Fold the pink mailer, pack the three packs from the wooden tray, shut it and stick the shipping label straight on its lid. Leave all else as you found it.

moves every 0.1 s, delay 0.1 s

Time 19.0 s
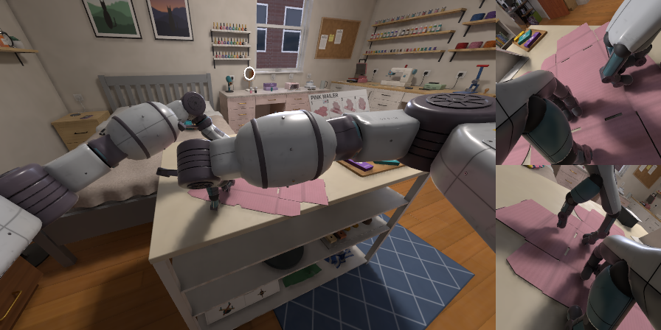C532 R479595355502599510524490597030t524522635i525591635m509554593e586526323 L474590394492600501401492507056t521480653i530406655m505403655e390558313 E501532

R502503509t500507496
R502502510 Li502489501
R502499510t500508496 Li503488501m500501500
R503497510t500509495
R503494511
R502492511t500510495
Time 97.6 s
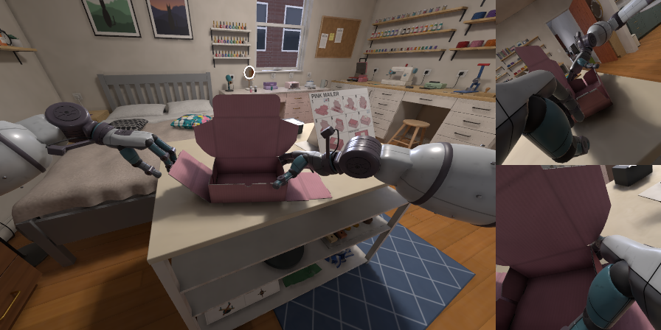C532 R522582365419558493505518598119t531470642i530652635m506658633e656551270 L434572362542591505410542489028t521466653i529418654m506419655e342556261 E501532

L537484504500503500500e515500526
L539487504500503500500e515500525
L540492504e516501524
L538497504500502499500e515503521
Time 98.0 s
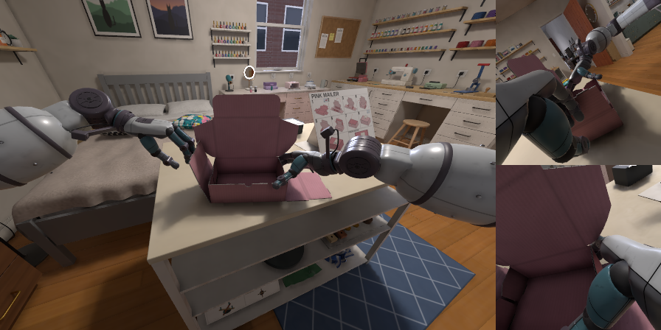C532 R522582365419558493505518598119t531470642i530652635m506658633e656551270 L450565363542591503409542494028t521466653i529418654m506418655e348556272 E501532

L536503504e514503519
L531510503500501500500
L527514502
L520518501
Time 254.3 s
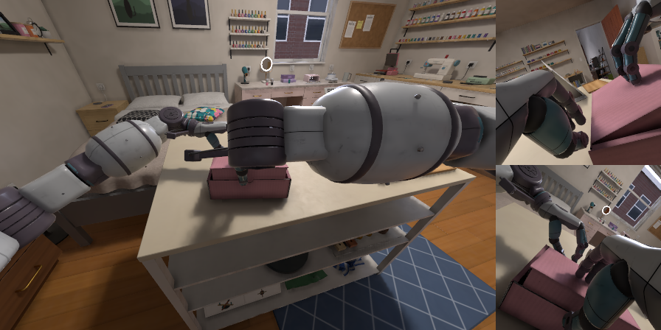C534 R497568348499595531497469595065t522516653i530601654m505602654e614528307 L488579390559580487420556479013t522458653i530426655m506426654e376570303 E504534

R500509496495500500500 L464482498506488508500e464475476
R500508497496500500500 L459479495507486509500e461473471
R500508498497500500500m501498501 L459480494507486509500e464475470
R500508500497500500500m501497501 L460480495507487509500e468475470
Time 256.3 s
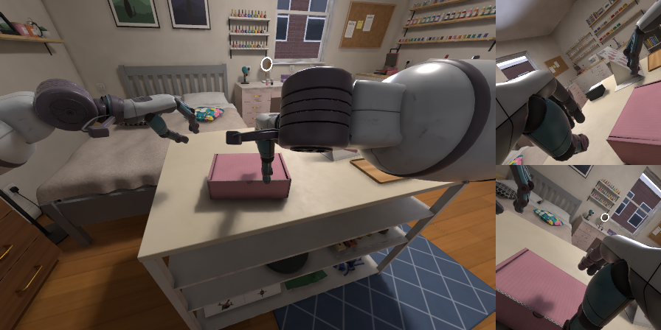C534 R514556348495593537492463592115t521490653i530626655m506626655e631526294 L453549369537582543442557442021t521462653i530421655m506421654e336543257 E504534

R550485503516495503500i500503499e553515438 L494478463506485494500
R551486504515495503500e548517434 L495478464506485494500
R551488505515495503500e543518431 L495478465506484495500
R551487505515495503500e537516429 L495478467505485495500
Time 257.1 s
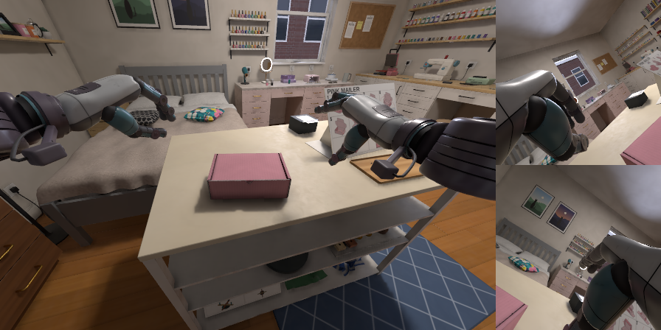C534 R555542353482567572484425565119t521487652i530630653m506630655e668537240 L450534347529570565472571436021t521462653i530421655m506421654e330538235 E504534

R532492503510497502500 L500500501
R513497501
hold
hold
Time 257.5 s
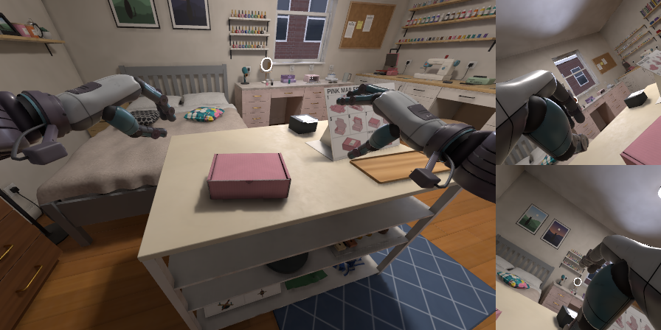C534 R566539354477558579484418555119t521487652i530630653m506630655e671539223 L450534347529570565471571436021t521462653i530421655m506421654e329538235 E504534

hold
hold
R501499499
R501499499 L500501500
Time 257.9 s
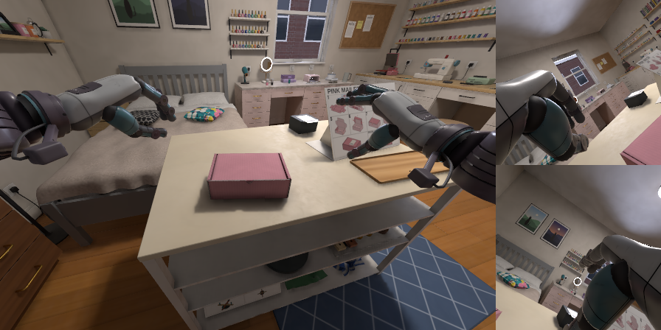C534 R566539354478558579484418555119t521487652i530630653m506630655e671539223 L450534347529570565471571436021t521462653i530421655m506421654e330538235 E504534

hold
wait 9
B501501500
B506506499
L500500500 B515515498
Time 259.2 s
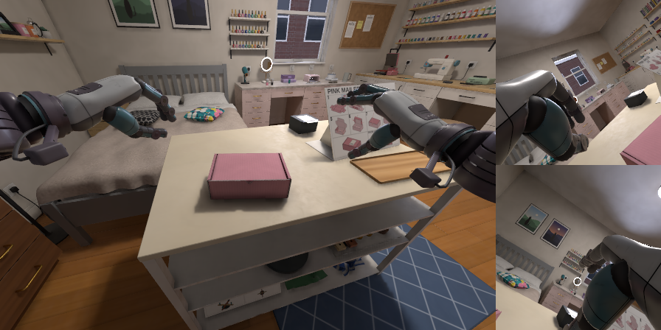C534 R566539354478558579484418555119t521487652i530630653m506630655e671539223 L450534347529570565471571436021t521462653i530421655m506421654e330538235 E504534

B523523496
L497503504499500500500 B528528496
B531531495
B530530496
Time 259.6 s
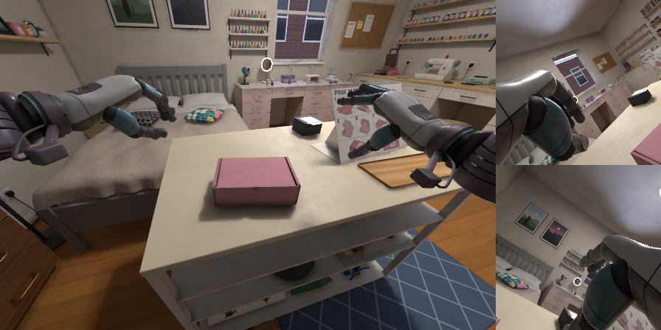C534 R566539354477557579484418555119t521487652i530630653m506630655e670539224 L450534347529570565471571436021t521462653i530421655m506421654e328538238 E504534

B526526496
B520520497
B512512498
hold
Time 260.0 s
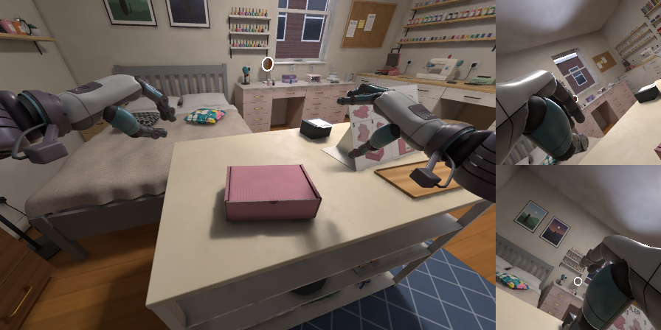C534 R566539354478558578484418555119t521487652i530630653m506630655e672539222 L450534347529571564471571435021t521462653i530421655m506421654e330538235 E504534

hold
hold
hold
hold
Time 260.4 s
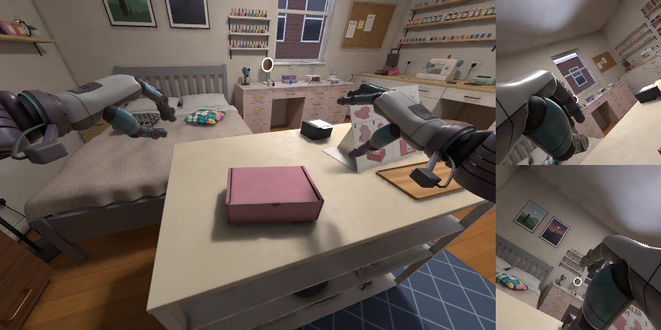C534 R566539354478557579484418555119t521487652i530630653m506630655e671539223 L450534347528571565471571435021t521462653i530421655m506421654e329538236 E504534

hold
hold
hold
hold
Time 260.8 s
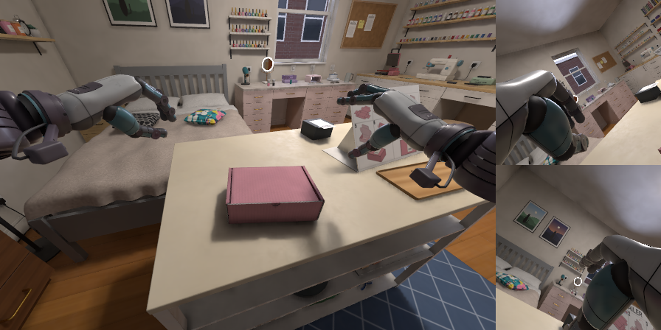C534 R566539354478558579484418555119t521487652i530630653m506630655e671539222 L450534347529571565471571435021t521462653i530421655m506421654e330538236 E504534

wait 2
Rm500499500
Ri498500500m500483499
Ri495500499m500451486
Ri493500499m501432459
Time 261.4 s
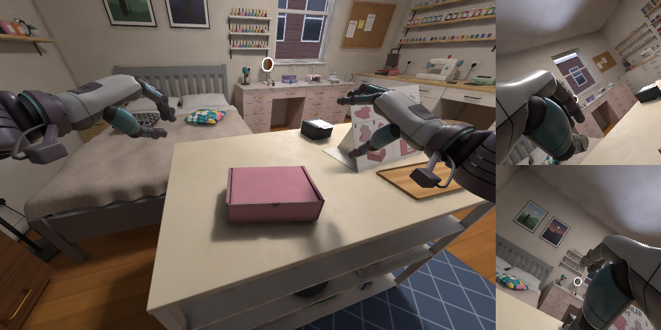C534 R566539354478558579484418555119t521487652i529630653m506626655e671539222 L450534347529571565471571435021t521462653i530421655m506421654e330538236 E504534

Ri494500499m503445443
Rm502473454
hold
Rm500499493
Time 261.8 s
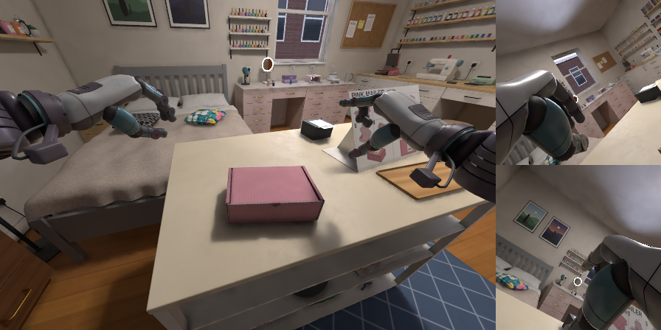C534 R566539354478558579484418555083t521486652i522625654m508556600e671539222 L450534347529571565471571435021t521462653i530421655m506421654e330538236 E504534

hold
hold
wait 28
R502504513501504500500t500508501i499497500
R504508526501509500500t500511501i499494500
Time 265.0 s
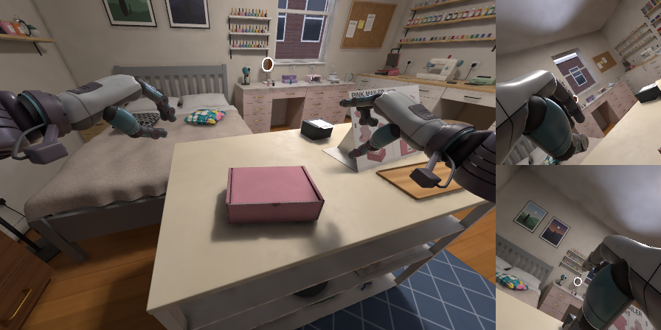C534 R566539354478558579484418555083t521487652i522625654m508555594e671539222 L450534347529571565471571435021t521462653i530421655m506421654e330538236 E504534

R504511534501511500500t500513501i500492500
R504510533501511500500t500512501i500494499
R505509532502511499500t500511500i500496498
R505508532502511499500t500511500i500496499e489506536
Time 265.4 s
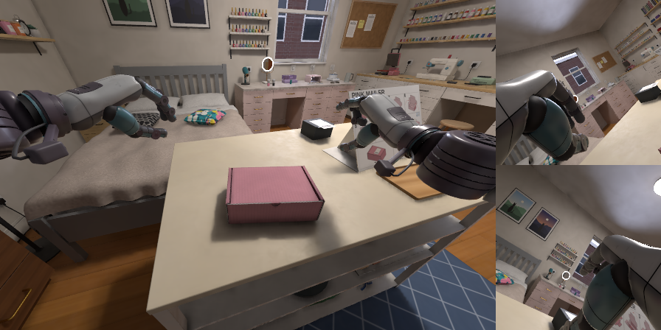C534 R568543366488556582492417556063t521500653i521613656m508555594e669542235 L450534347528571565471571435021t521462653i530421655m506421654e330538235 E504534

R504509532501511500500t500511500i500493500e487505536
R504509533501511500500t500512500i500491500e486508535
R504509533502511499500t500511500i500489500e485509535
R505510533502511499500t500510500i500490500e484508535
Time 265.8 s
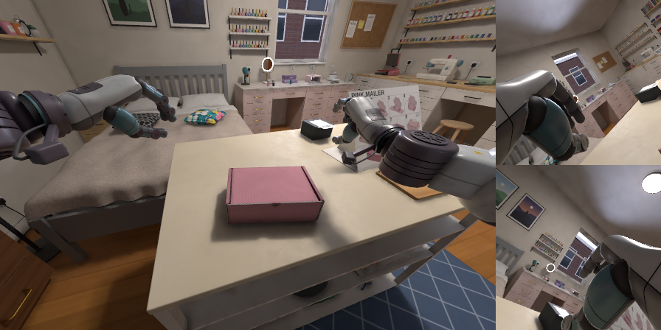C534 R571547380501555583500417555046t521514653i521606655m508555594e664546250 L450534347528571565471571435021t521462653i530421655m506421654e330538236 E504534

R504509533502511500500t500509500i500490500
R504509532502511500500t500508500i501490500
R504509532501511499500t500508500i501489500
R505509533501511499500t500509500i501488500e479508532
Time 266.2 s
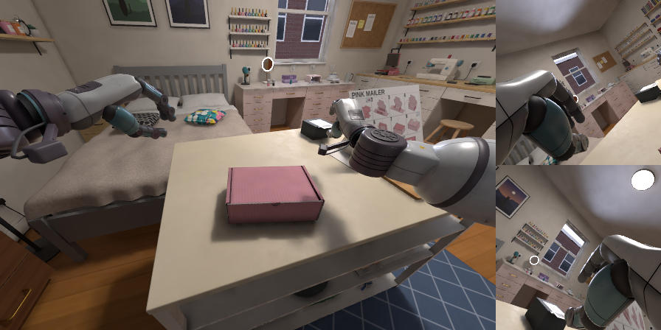C534 R573550394514553584508415552028t521525653i522594655m508555593e657549263 L450534347528571565471571435021t521462653i530421655m506421654e330538236 E504534

R504510533502511500500t501506499i501491499m500500498e478508531
R504510533502511500500t500498500i500498500m500500499e477507531
R504510533501511499500t500499500i500499500e476508530
R505509533502511499500i500499500e476508528
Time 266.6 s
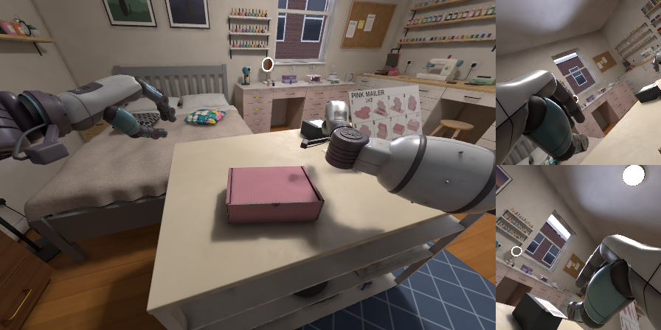C534 R576554408526552581516414549015t522533653i523582654m508555592e648553276 L450534347528571565471571435021t521462653i530421655m506421654e330538236 E504534

R508511530502509500500t501515497i502485496m500500498e480507522
R512514527501506500500t500501500i500499500m500500501
R516517523t500501500i500499500
R518519521i499508502
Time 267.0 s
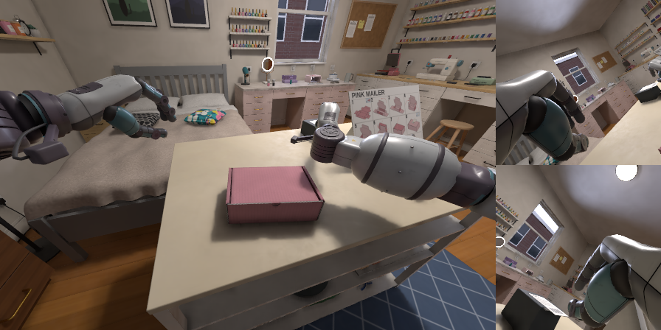C534 R580559420537550578522414545005t522539652i524574653m508555591e639556286 L450534347528571565471571435021t521462653i530421655m506421654e330538236 E504534

R519520520
R519520520e498504501
R519520520
R519518521
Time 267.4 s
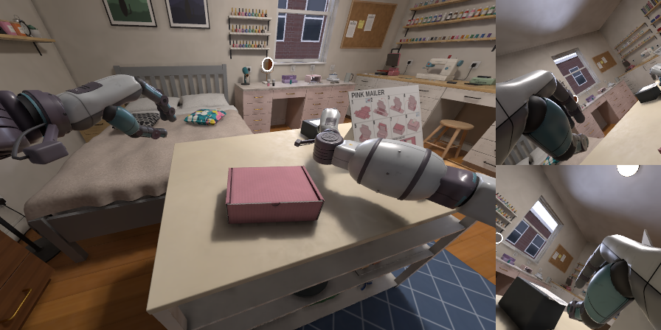C534 R587567429537550578522414545013t522535653i523582655m508555593e638559287 L450534347528571565471571435021t521462653i530421655m506421654e330538236 E504534

R519516522
R517513522e493503506
R510507514
R503502505
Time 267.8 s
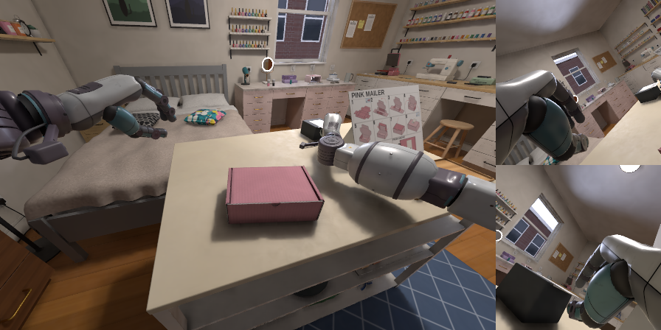C534 R595574439537550578522414545013t522535653i523582655m508555593e635561289 L450534347528571565471571435021t521462653i530421655m506421654e330538236 E504534

R500499500
hold
hold
hold
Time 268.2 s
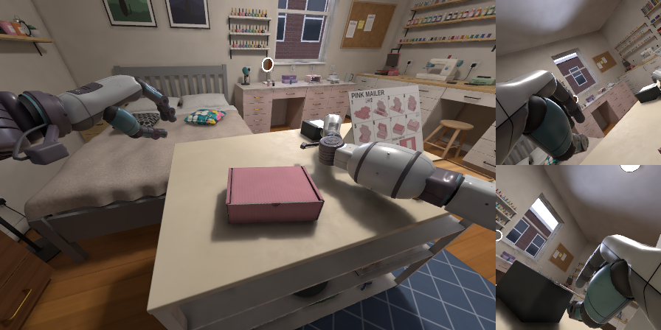C534 R596575440537550578522413545013t522535653i523582655m508555593e635561289 L450534347529571565471571435021t521462653i530421655m506421654e330538236 E504534

hold
R499500500
hold
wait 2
R503499506t500502500i500497500
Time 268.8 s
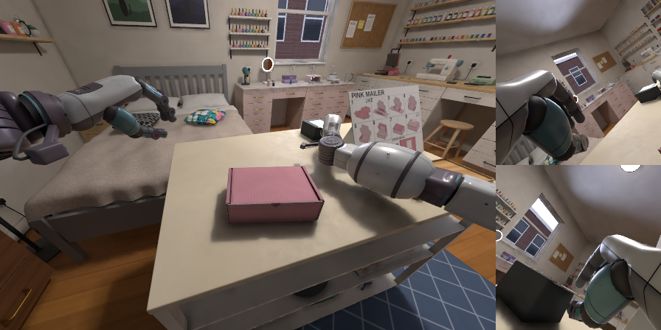C534 R596575440537550578522413545013t522535653i523582655m508555593e635561289 L450534347529571565471571435021t521462653i530421655m506421654e330538236 E504534

R506498512t500504500i500495500
R507498515
R507499514i501495500
R506499510t500503500i501495500
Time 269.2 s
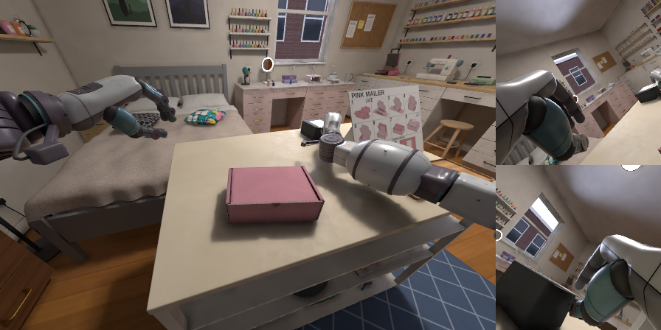C534 R598574445537550578522414545007t522538653i523578655m508555593e633561291 L450534347528571565471571435021t521462653i530421655m506421654e330538236 E504534

R504499506i501495500
Ri500495500
R500499501t499503500i500495500
Ri500495500e501496500
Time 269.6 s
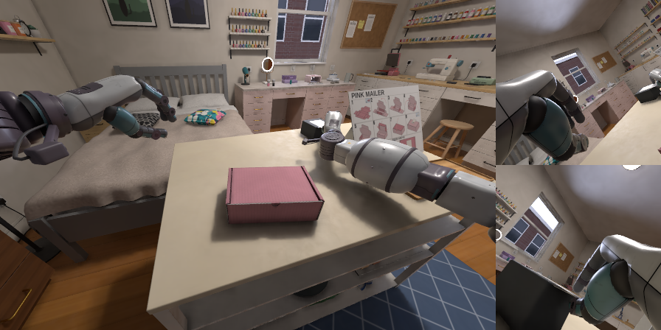C534 R599574447537550578522414545002t522541653i524572655m508555593e631561292 L450534347528571565471571435021t521462653i530421655m506421654e330538236 E504534

Rt500503500i501495500
Rt500503501i501495500
R500501500t500503501
Rt500499500i500498499
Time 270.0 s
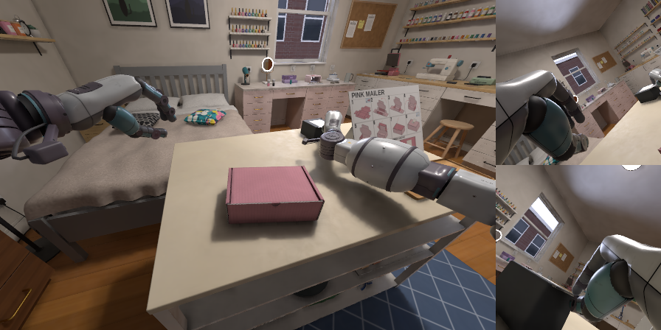C534 R599574447537550578522413545000t521543653i525567656m508555593e632560292 L450534347529571565471571435021t521462653i530421655m506421654e330538236 E504534

Rt501506497i501493497m500500498
Rt501513495i502487495m500499496
Rt502520493i503485493
R500501500t502519494i503486494m500500496
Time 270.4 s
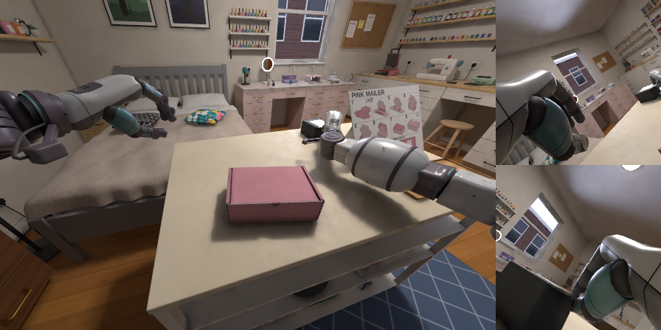C534 R599573448537550578522413545000t522544653i525563655m508554590e632560292 L450534347529571565471571435021t521462653i530421655m506421654e330538236 E504534

R499499498t502516495i503485494m501500496
R498494495t501512496i502482493m501500496
R496490493m500500496
R494487490m500500496
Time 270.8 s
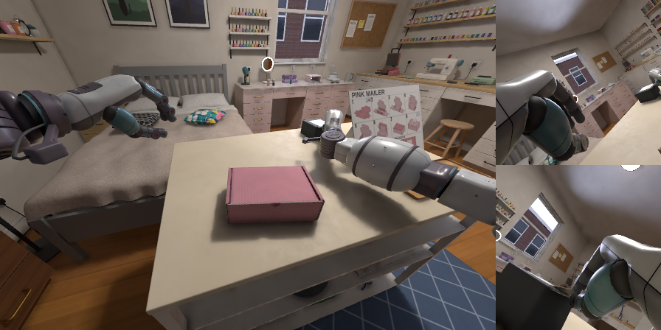C534 R599572447537550578522413545000t522549652i525564655m509554586e632560292 L450534347529571565471571435021t521462653i530421655m506421654e330538235 E504534

R490484491m500500496
R484481493e501490501
R480478493t502512496i503485494m500501497
R477477490
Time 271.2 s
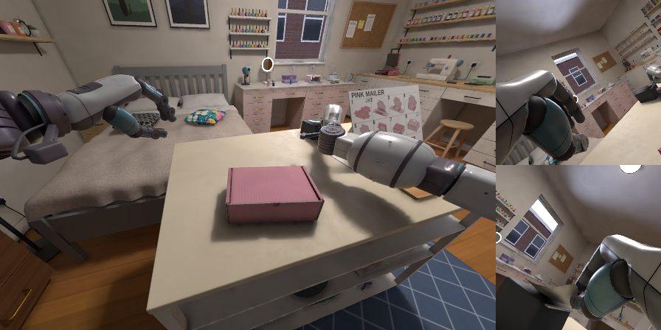C534 R594565443537550578522413545000t521548652i525563654m509554581e633557291 L450534347529571565471571435021t521462653i530421655m506421654e330538235 E504534

R472477482
R467475475e501490501
R466475471500500499500e501489501
R468476469500500498500e502490500
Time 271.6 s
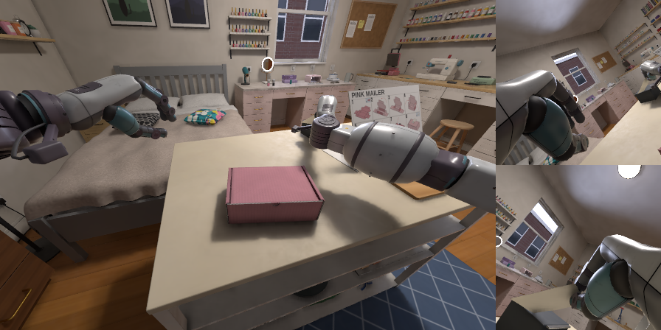C534 R581554434537550579521413545000t522548652i527562654m509555580e633554292 L450534347529571565471571435021t521462653i530421655m506421654e330538236 E504534

R475477464500500495500e507490495
R483477458500500491500e513489489
R488478455500500490500e514488487
R489478455501500490500e515488486
